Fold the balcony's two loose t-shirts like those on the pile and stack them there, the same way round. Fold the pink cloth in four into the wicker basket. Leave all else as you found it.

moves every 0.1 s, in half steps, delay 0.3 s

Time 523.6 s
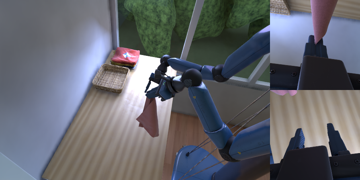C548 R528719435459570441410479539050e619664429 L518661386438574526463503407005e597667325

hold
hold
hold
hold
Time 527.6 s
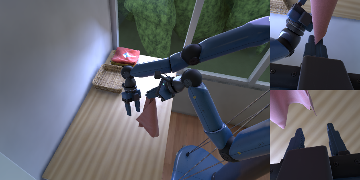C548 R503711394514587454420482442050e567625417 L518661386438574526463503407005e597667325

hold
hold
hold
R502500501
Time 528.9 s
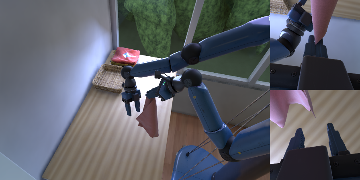C548 R503711394514587454420482442050e567625417 L518661386438574526463503407005e597667325

hold
hold
hold
hold
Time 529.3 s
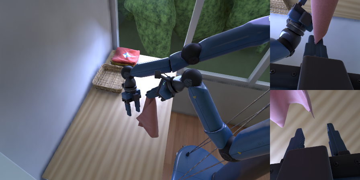C548 R503711394514587454420482442050e567625417 L518661386438574526463503407005e597667325

hold
hold
hold
hold
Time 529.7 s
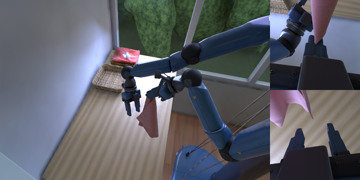C548 R503711394514587454420482442050e567625417 L518661386438574526463503407005e597667325

hold
hold
hold
hold
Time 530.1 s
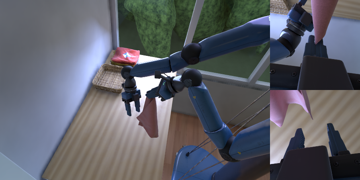C548 R503711394514587454420482442050e567625417 L518661386438574526463503407005e597667325

hold
hold
hold
hold
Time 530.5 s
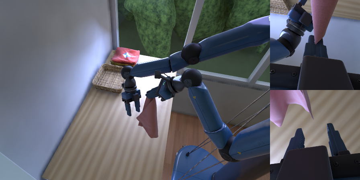C548 R503711394514587454420482442050e567625417 L518661386438574526463503407005e597667325

hold
hold
hold
hold
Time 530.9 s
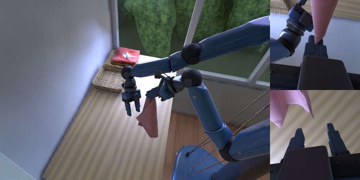C548 R503711394514587454420482442050e567625417 L518661386438574526463503407005e597667325

hold
hold
hold
hold
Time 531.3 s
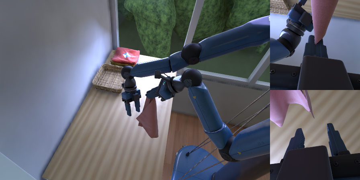C548 R503711394514587454420482442050e567625417 L518661386438574526463503407005e597667325

hold
hold
hold
hold
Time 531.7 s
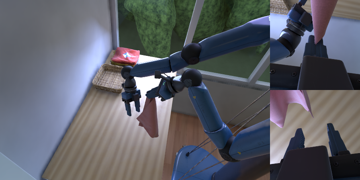C548 R503711394514587454420482442050e567625417 L518661386439574526463503407005e597667325

R502502497500500500495
R505506491500500500484
R510510487
R513512482500502500480
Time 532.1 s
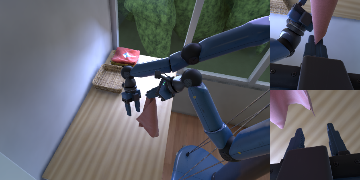C548 R503711394514587454420482442050e567625417 L518661386438574526463503407005e597667325

R514514481
R514512481500500500479
R514512481
R513510480
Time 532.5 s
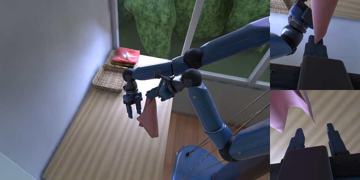C548 R505713390514587454420482443034e571632415 L518661386438574526463503407005e597667325

R510508483
R507506488
R504502493
hold
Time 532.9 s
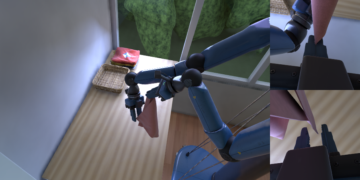C548 R508716387514588454420482443028e574635414 L518661386438574526463503407005e597667325

hold
hold
hold
hold
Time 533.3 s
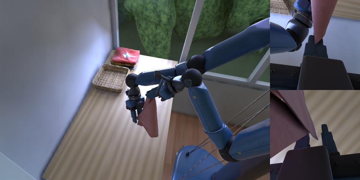C548 R508716385514587454420482443028e575637413 L518661386438574526463503407005e597667325

hold
hold
hold
hold
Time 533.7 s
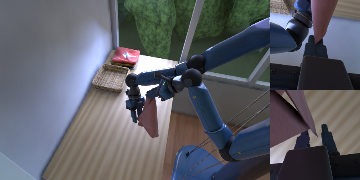C548 R508716385514587454420482443028e575637413 L518661386438574526463503407005e597667325

hold
hold
hold
hold
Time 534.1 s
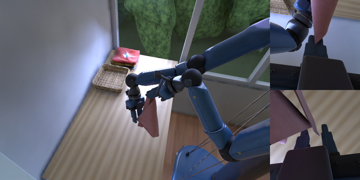C548 R508716385514587454420482443028e575637413 L518661386438574526463503407005e597667325

hold
hold
hold
hold
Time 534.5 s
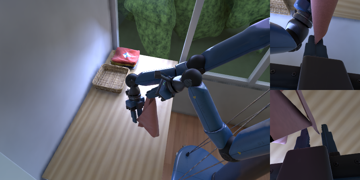C548 R508716385514587454420482443028e575637413 L518661386438574526463503407005e597667325

hold
hold
hold
hold
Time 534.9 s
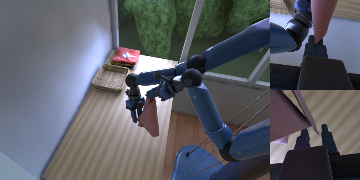C548 R508716385514587454420482443028e575637413 L518661386438574526463503407005e597667325

hold
hold
hold
hold
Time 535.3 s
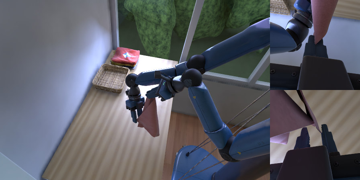C548 R508716385514587454420482443028e575637413 L518661386438574526463503407005e597667325

hold
hold
hold
hold
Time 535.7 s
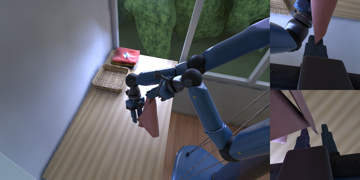C548 R508716385514587454420482443028e575637413 L518661386438574526463503407005e597667325

hold
hold
hold
hold
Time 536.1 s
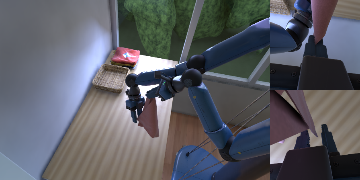C548 R508716385514587454420482443028e575637413 L518661386438574526463503407005e597667325

hold
hold
hold
hold
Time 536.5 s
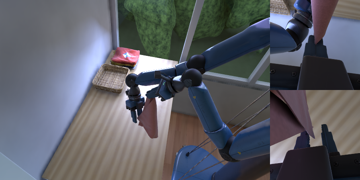C548 R508716385514587454420482443028e575637413 L518661386438574526463503407005e597667325

hold
R500500500500500500472
hold
hold
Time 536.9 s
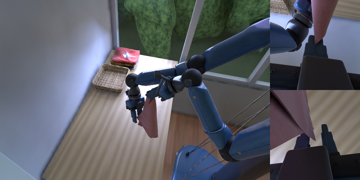C548 R508716385514587454420482443028e575637413 L518661386438574526463503407005e597667325

hold
hold
hold
hold
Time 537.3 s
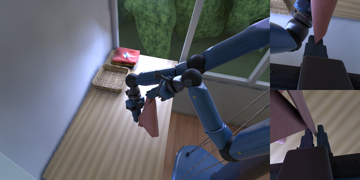C548 R508716385514587454420482443006e575637413 L518661386438574526463503407005e597667325

hold
hold
hold
hold
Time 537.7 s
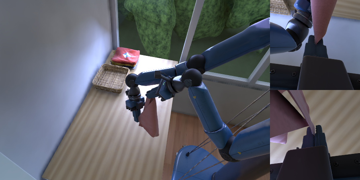C548 R508716385514587454420482443006e575637413 L518661386438574526463503407005e597667325

hold
hold
hold
hold
